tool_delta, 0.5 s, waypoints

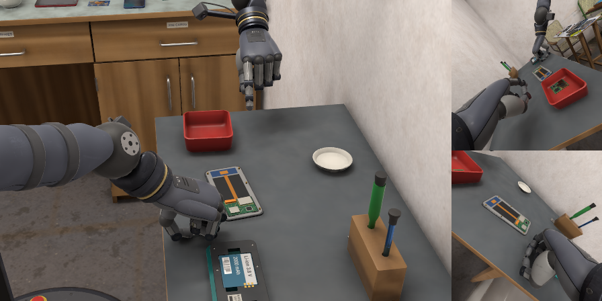R -47 612 675, 3 100 1, 96 -3 27, 0, tips 18 35 106, 19 55 108, 7 45 63, -10 42 56, -22 42 51. L 48 550 998, 4 94 -34, -10 34 93, 0, tips 32 -78 94, 29 -110 121, 5 -41 64, -10 -38 59, -22 -37 55. Base. Camera 1489, 0 56 83, 100 1 0

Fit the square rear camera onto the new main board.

R500501490500500500501t501506498i501494497m500500500r500501499l501499501 L499500499500500500500t501500501i500500500m500500500r500500501l500500500 B501500500
